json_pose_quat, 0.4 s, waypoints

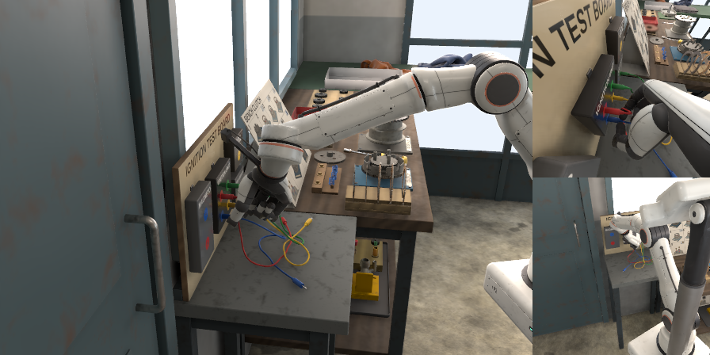R 761 -235 96, 51 -5 -86, -46 -86 -22, 0, tips 24 52 154, 26 81 157, 9 62 97, -14 60 87, -31 57 78. Base. Camera 868 905 724, -14 -90 -41, -99 16 -1
{"arm": {"position": [0.761, -0.235, 0.096], "rotation": [0.047, -0.929, 0.259, -0.259], "gripper": 0.000, "thumb": [0.024, 0.052, 0.154], "index": [0.026, 0.081, 0.157], "middle": [0.009, 0.062, 0.097], "ring": [-0.014, 0.060, 0.087], "little": [-0.031, 0.057, 0.078]}, "base": [0.000, 0.000, 0.000]}

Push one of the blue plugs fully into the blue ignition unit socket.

{"arm": {"position": [0.759, -0.236, 0.097], "rotation": [0.046, -0.929, 0.259, -0.260], "gripper": 0.003, "thumb": [0.024, 0.049, 0.154], "index": [0.025, 0.086, 0.157], "middle": [0.008, 0.061, 0.105], "ring": [-0.014, 0.059, 0.092], "little": [-0.031, 0.056, 0.084]}}
